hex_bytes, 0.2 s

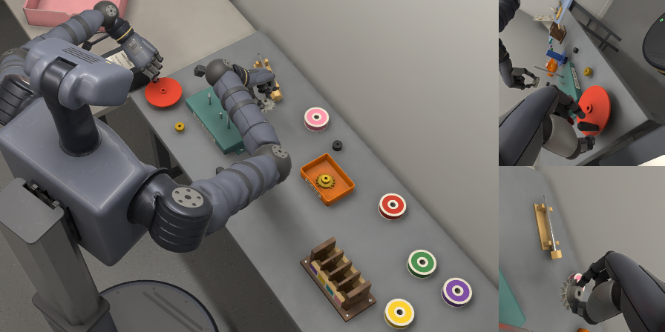R 42 1605 1250, 36 91 -20, 55 -4 83, 10, tips 15 29 124, 16 62 125, 7 45 63, -10 43 56, -22 42 51. L -284 1667 1391, 33 94 13, -58 9 81, 17, tips 15 -24 125, 15 -70 126, 7 -44 74, -10 -40 66, -21 -39 60. Base. Camera 1732, 0 84 54, 100 0 0

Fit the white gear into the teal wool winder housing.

9DB8567337C2808746FFF800800800800800800800800800800800800800800800800800800800800800D20800800800800800800800800800800800800800800800800800800
